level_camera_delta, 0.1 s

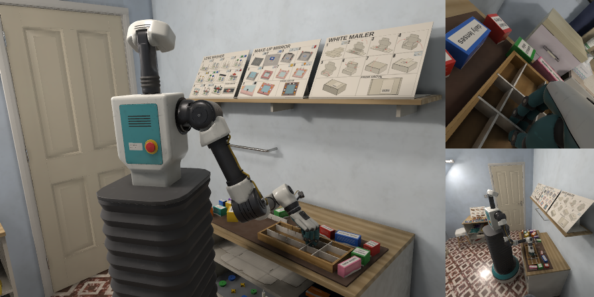R 316 663 1166, 2 100 -7, 70 -6 -71, 1, tips 15 38 124, 24 55 125, 6 54 126, -10 41 61, -21 40 55. Base. Camera 699, -1 21 98, 100 6 0

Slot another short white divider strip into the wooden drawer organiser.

R500501500500500500508t500495500i500505500m500505500r500500500l500500500 B500500500
